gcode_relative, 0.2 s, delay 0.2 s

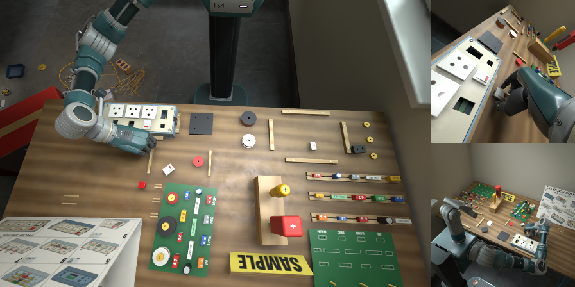R 518 -249 28, 1 0 -100, 3 100 0, 21, tips 15 22 124, 15 72 125, 7 44 74, -10 40 66, -22 39 60. Base. Camera 719 0 667, -33 -1 -95, -6 100 1

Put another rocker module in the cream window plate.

G91 G1 X0.0 Y0.0 Z0.0 A0.0 B0.0 C0.0 S12.6
M100 (thumb) 0.0 2.0 0.0
M100 (index) 0.0 -2.0 0.0
